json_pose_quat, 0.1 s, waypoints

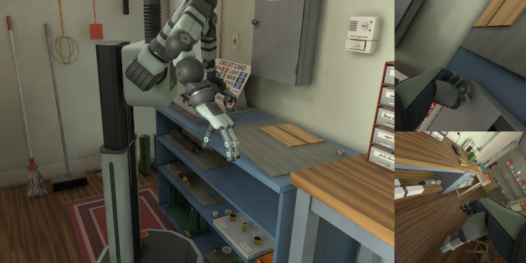R 342 -537 248, 0 0 -100, 77 -64 0, 81, tips 13 -10 103, 18 89 104, 3 90 105, -11 90 102. L 345 491 64, 0 0 -100, -91 -41 0, 20, tips 13 -23 104, 20 -57 105, 5 -55 105, -8 -35 47. Base. Camera 372 -1307 566, -11 94 -33, 99 12 1
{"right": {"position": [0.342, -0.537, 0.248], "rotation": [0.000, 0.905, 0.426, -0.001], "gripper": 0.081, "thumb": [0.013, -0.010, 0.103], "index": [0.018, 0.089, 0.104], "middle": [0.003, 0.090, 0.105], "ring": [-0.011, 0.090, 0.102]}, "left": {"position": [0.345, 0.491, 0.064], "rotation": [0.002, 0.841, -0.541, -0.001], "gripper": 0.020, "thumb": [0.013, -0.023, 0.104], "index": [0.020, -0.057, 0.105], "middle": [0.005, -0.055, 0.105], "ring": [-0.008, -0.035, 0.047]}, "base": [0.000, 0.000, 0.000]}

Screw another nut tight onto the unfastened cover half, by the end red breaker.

{"right": {"position": [0.343, -0.537, 0.248], "rotation": [0.000, 0.903, 0.429, -0.002]}, "left": {"position": [0.346, 0.491, 0.064], "rotation": [0.004, 0.713, -0.701, -0.002], "gripper": 0.005, "thumb": [0.015, -0.050, 0.093], "index": [0.018, -0.045, 0.101], "middle": [0.005, -0.042, 0.100], "ring": [-0.008, -0.036, 0.047]}}
